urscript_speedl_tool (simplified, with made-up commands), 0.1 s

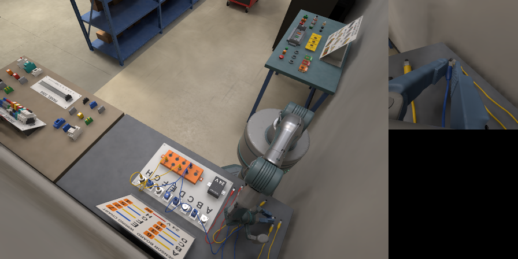R 464 1199 239, 90 43 3, 6 -6 -100, 12. Base. Camera 1254, 4 84 55, 100 -5 0

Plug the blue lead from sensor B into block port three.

speedl(in_tool([0.088, -0.021, -0.089, -0.19, -0.05, -0.01]), a=5)
rq_move(254)
set_base([0.000, 0.000, 0.00])
